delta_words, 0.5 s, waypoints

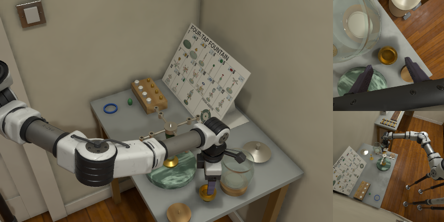R 134 965 724, 0 100 -1, 1 -1 -100, 73. Base. Camera 1063, 0 67 74, 100 0 0

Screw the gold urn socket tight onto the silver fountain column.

R left 1 down 66 away 2 tipaway 1 ccw 1 tipright 1
